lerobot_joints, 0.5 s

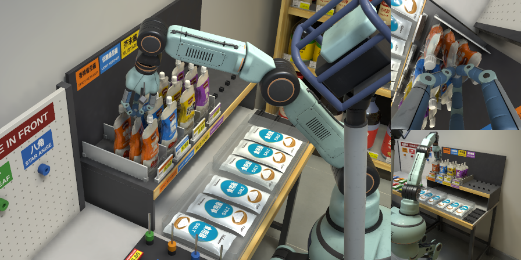R joints -27 26 41 -11 91 24, 561 228 364, 22 -1 -98, 98 1 22, 4, tips 0 -10 149, 12 1 145, -5 6 147. Torso joints 118. Base. Camera -116 1259 1214, 34 -72 -60, -89 -46 4
{"j1.pos": -27.2, "j2.pos": 26.1, "j3.pos": 40.6, "j4.pos": -11.4, "j5.pos": 90.9, "j6.pos": 24.0, "grip.pos": 3, "thumb_x.pos": 0.0, "thumb_y.pos": -9.8, "thumb_z.pos": 149.1, "index_x.pos": 12.0, "index_y.pos": 1.4, "index_z.pos": 145.2, "middle_x.pos": -4.9, "middle_y.pos": 6.3, "middle_z.pos": 147.2, "t1.pos": 117.9, "forward.pos": 0.0, "left.pos": 0.0, "turn_left.pos": 0.0}

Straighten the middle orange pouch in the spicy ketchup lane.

{"j1.pos": -27.4, "j2.pos": 27.2, "j3.pos": 36.7, "j4.pos": -11.5, "j5.pos": 93.5, "j6.pos": 25.4, "grip.pos": 4, "thumb_x.pos": 0.0, "thumb_y.pos": -12.5, "thumb_z.pos": 145.9, "index_x.pos": 11.1, "index_y.pos": 6.1, "index_z.pos": 145.7, "middle_x.pos": -9.9, "middle_y.pos": 6.4, "middle_z.pos": 146.2, "t1.pos": 117.9, "forward.pos": 0.1, "left.pos": 0.0, "turn_left.pos": 0.0}
